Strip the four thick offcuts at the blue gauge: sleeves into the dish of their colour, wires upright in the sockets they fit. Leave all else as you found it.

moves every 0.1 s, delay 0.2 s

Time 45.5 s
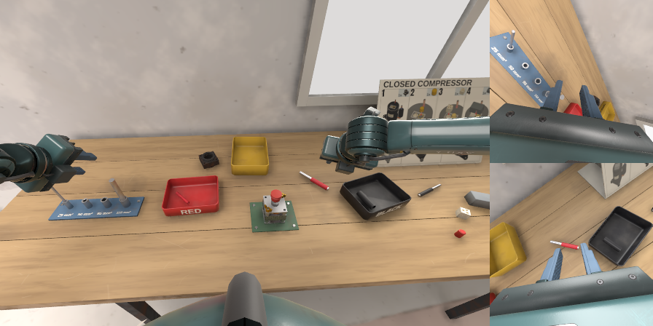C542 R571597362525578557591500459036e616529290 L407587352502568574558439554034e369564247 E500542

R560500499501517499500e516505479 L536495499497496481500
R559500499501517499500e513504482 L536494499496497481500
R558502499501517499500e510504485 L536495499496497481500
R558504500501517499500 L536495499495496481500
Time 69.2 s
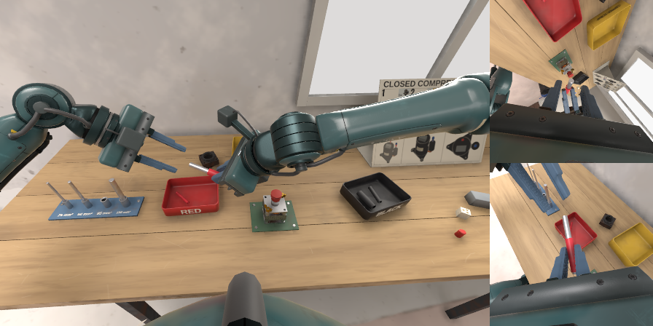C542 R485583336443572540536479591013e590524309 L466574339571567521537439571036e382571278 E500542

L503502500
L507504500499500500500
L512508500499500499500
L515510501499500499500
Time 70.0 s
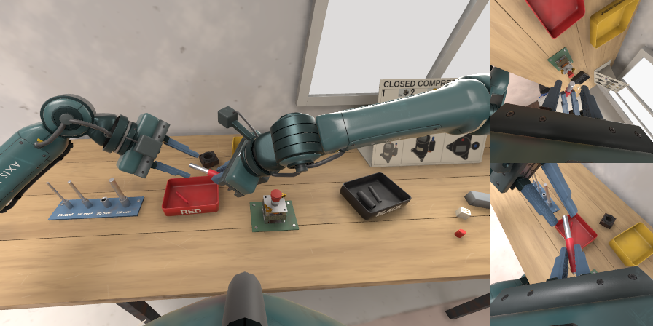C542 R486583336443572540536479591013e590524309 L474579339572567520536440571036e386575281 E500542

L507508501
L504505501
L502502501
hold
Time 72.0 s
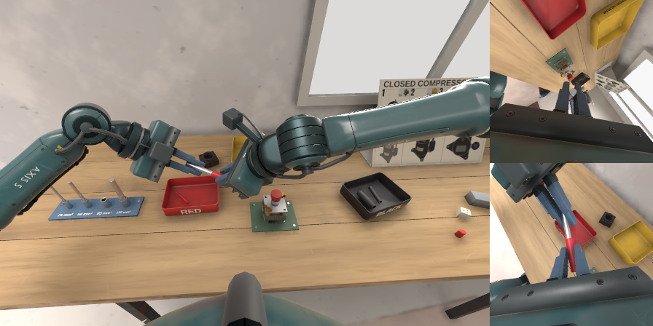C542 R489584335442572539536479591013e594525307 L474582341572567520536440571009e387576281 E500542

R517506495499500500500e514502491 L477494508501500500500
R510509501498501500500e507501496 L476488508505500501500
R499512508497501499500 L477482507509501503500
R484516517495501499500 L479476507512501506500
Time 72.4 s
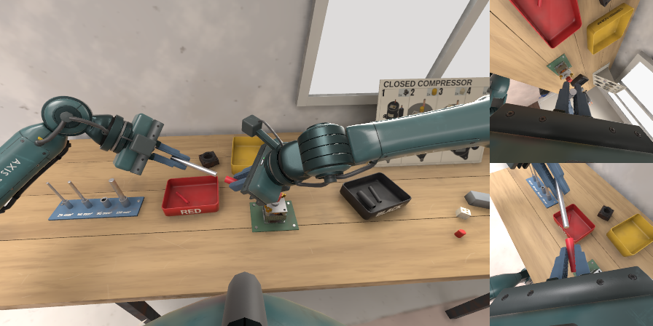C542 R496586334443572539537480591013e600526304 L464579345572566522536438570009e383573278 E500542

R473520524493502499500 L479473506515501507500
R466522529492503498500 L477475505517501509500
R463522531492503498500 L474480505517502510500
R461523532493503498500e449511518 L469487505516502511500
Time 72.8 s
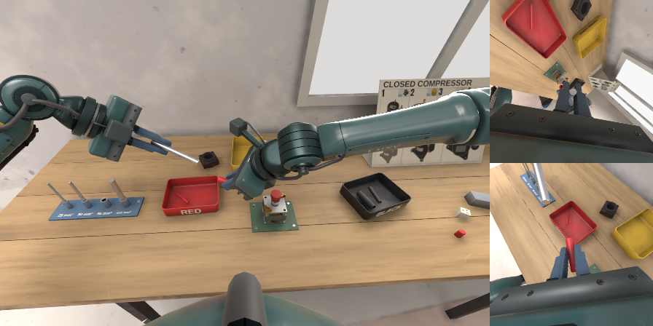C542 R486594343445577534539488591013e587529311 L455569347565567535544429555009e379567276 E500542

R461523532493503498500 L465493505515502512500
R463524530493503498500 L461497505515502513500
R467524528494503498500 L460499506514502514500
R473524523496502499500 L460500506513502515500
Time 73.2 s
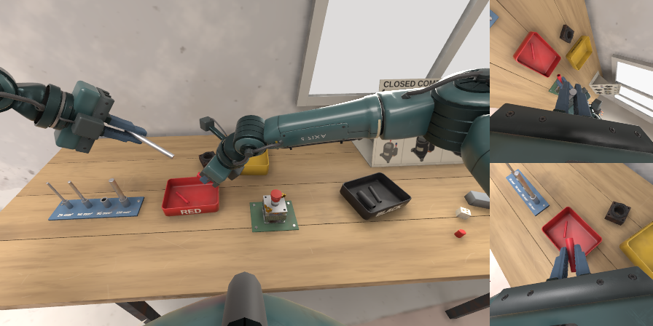C542 R471604356449582527542496590013e567535317 L441565349555568548558427537009e373561268 E500542

R480522516497502499500 L460500505512502515500
R489518509 L459500504511502516500
R496512504 L459501504510502517500
R500506502500500500500 L461503504509502518500
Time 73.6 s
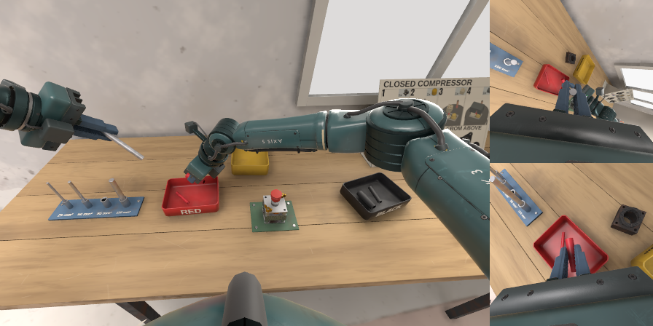C542 R462613363451584524545500589013e554545317 L424565352541569559574436522009e368554257 E500542

L463506504508502519500
L468512504507502519500
L473519503506502519500
L479528502505502519500
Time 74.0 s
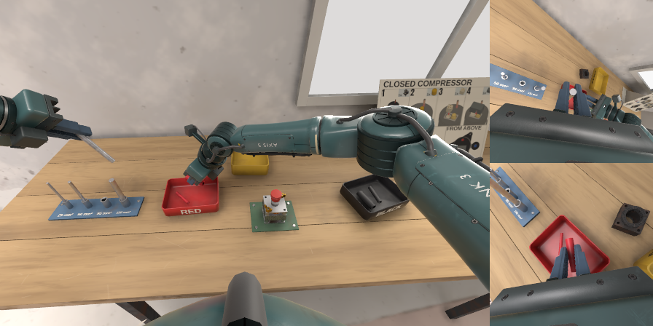C542 R462615363451584524545500589013e553546317 L409568353525570567589456513009e366547250 E500542

R500500500 L484533501503502519500
L487536501502502519500
L488536501501502518500
L490535500500502515500
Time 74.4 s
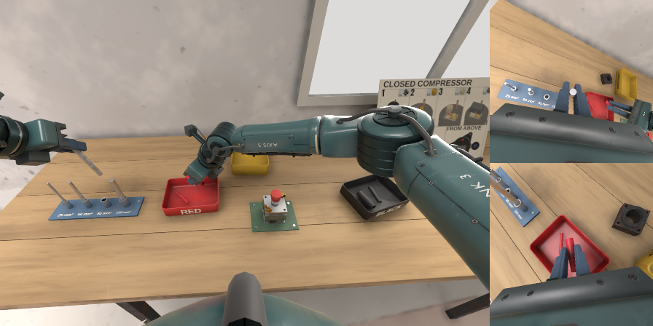C542 R462615363451584524545500589013e553546317 L402581354507571570598482508009e365546248 E500542

L492531500500501511500
L495524500500501507500
L498517500
L500509499499500501500
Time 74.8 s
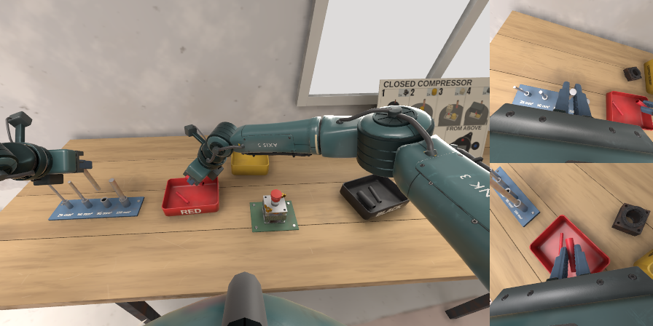C542 R462615363451584524545500589013e553546317 L398593354497571571600499506009e366550249 E500542

L500503500
hold
hold
R500505499 L499501500
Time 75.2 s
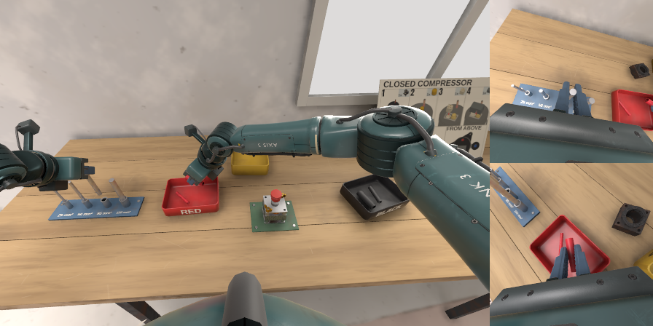C542 R462615363451584524545500589013e553546317 L398596354496571570600500506009e366551249 E500542

R500511499 L499504500501500500500
R500519498 L499507500
R500525498 L499508499501500501500
R500527499 L499510500
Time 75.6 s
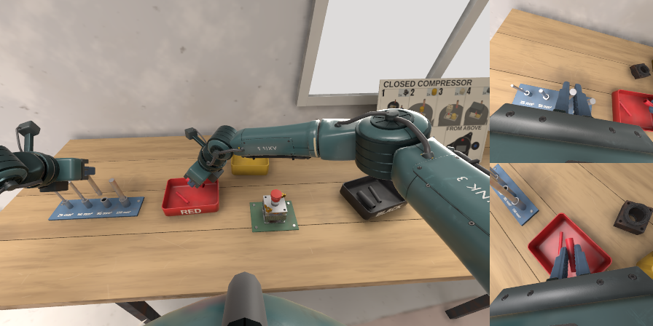C542 R462619363451584524545500589013e552548317 L398597354496571571600499506009e366551249 E500542

R500525499500499500500 L500511500
R501518500 L500511500
R501512500500500499513 L500510499
L500509500
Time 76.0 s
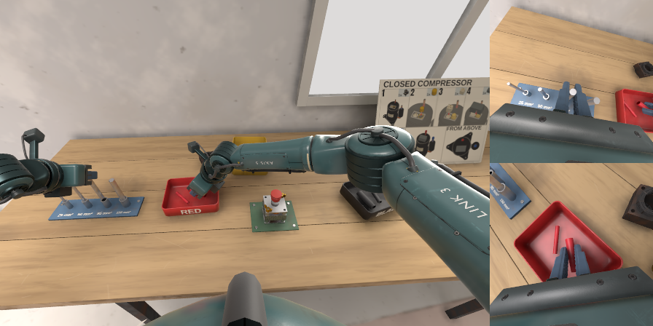C542 R462629362451584524544500590013e551554316 L398602354495570571600500506009e366553249 E500542

R499502500500500500500 L500508500
L500506500
R500500500 L500503500
L500502500
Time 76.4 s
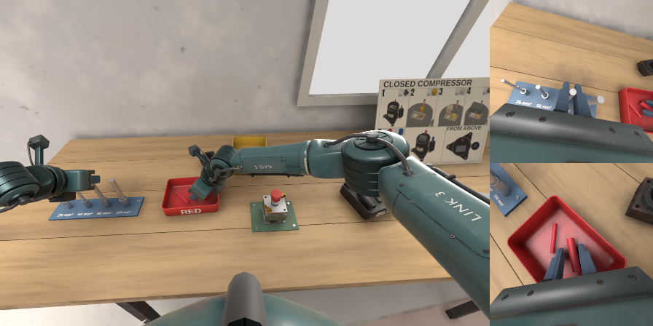C542 R462630362451584524544500590027e550555316 L398605354495570571600500506009e367554249 E500542

hold
hold
hold
R500496500 L500502500
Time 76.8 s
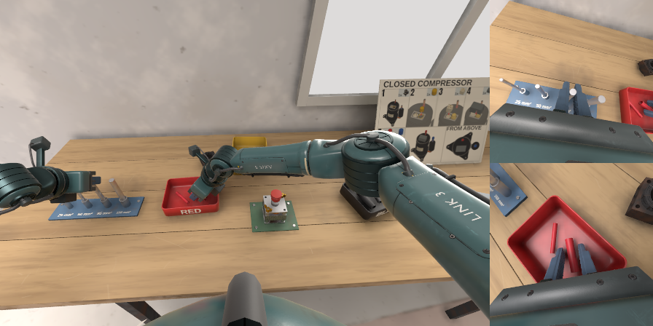C542 R462630362451584524544500590026e550555316 L398605355495570571600500506009e367554249 E500542

R500492500 L500504499
R500482500 L500508499
R500474500500500500533 L500510499
R500463500 L500509500
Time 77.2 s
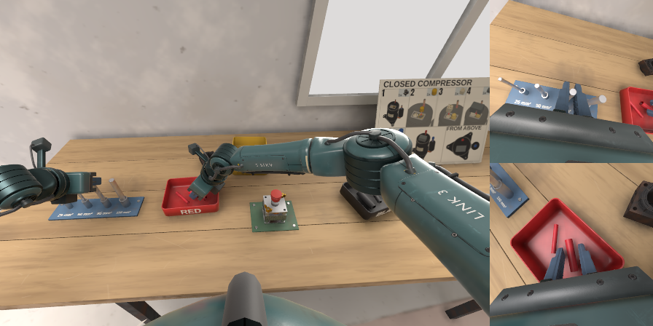C542 R462627362451584524544500590026e551553316 L397607354495570571600500506009e367555249 E500542

R500455500 L501506500500500500517
R500449499
R500448499500500500500e505467501 L500501499
R500453500
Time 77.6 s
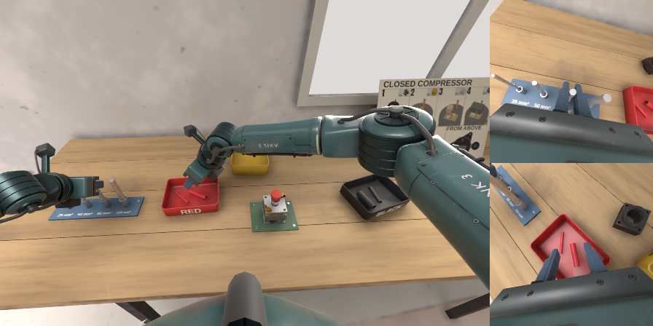C542 R462609362451584524544500590055e555543318 L398610355495570572600500506019e367557249 E500542

R500460500
R500472500 L500497500
R500481500 L500493500
R500491500 L500486500
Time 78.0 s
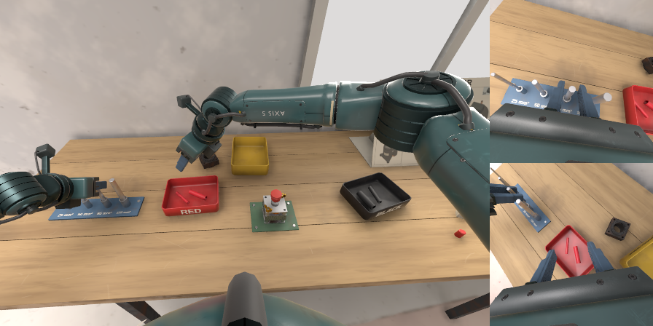C542 R462592362451584524544500590059e556533317 L398610354495570571600500506026e367556249 E500542

L500479501
L500470501
L500464500500500500533
L500464500
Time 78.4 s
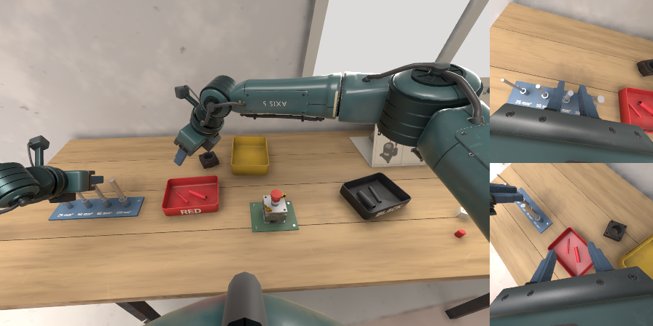C542 R462590362451584524544500590059e556532317 L397601354495570571600500506026e366552249 E500542

L500468500
L500476501
L500483500
hold
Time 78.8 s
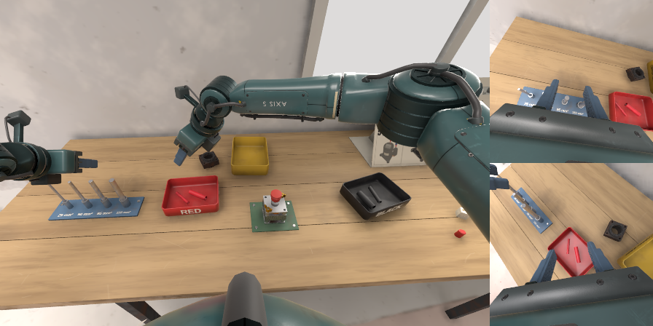C542 R462590362451584524544500590059e556532317 L398588354495570571600500506057e366548248 E500542

L500498500
hold
hold
hold
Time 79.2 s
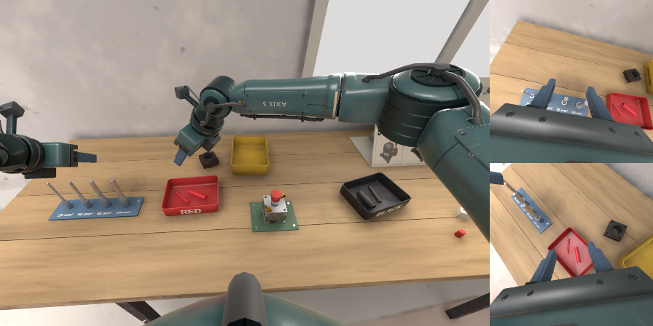C542 R462590362451584524544500590059e556532317 L398586354495570571600500506059e366547248 E500542

L500500500
hold
hold
hold
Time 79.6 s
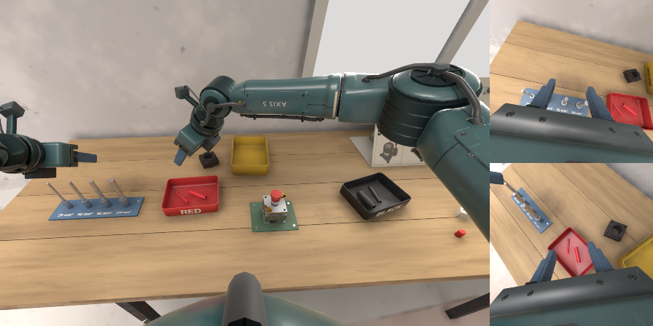C542 R462590362451584524544500590059e556532317 L398586354495570571600500506059e366547248 E500542

hold
hold
hold
hold
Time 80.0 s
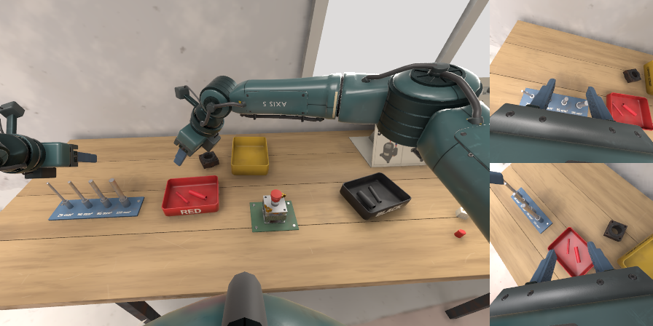C542 R462590362451584524544500590059e556532317 L398586354495570571600500506059e366547248 E500542

done
